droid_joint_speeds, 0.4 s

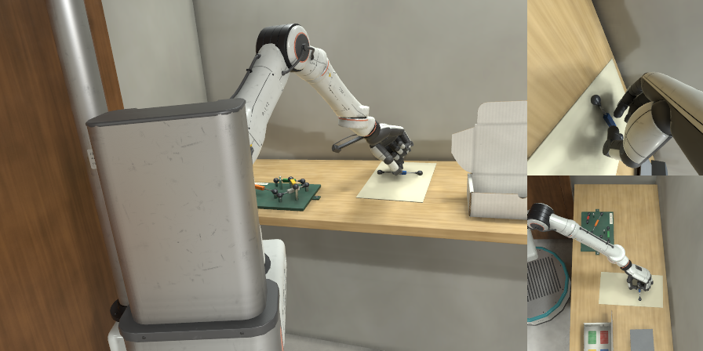R joints 32 43 86 -84 20 41, 676 -493 14, -15 -54 -82, 95 -31 3, 8, tips 24 45 154, 25 88 157, 9 62 105, -14 57 94, -31 55 84. Torso joints 520. Camera -706 -171 496, 94 10 -31, 7 -99 -11

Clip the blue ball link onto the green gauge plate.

[0.00, 0.04, 0.00, -0.11, -0.01, 0.12, 0.94, 0.000, 0.000, 0.000, 0.000, 0.000, 0.000, 0.000, 0.000, 0.000, 0.000, 0.000, 0.000, 0.000, 0.000, 0.000, 0.000]
